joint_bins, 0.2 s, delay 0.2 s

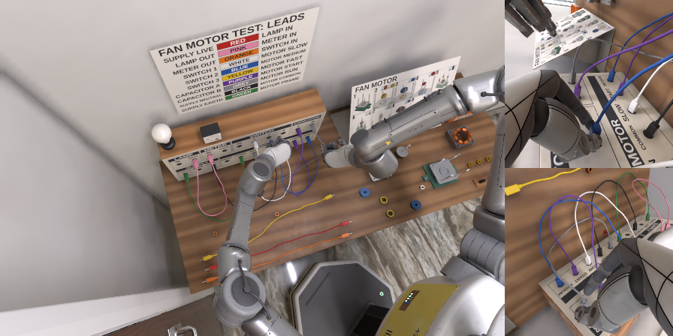R joints 130 69 -137 127 -123 46 -170, 546 -320 222, 45 -67 -59, 46 74 -49, 9, tips 16 33 134, 16 68 136, 7 47 80, -11 44 71. L joints 91 22 -104 67 -4 18 40, 716 -208 172, 62 -40 -67, 54 84 0, 0, tips 17 -38 134, 18 -61 136, 7 -49 68, -11 -47 60. Torso joints 754. Base. Camera 480 173 1187, 22 -25 -94, -77 -64 -1

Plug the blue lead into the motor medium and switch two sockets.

128 128 128 128 128 128 128 22 128 128 128 128 128 128 128 128 128 128 128 128 128 128 128 128 128 128 128 0 128 127 127 128 129 127 128 128 128 128 128 128 128 128 128 128
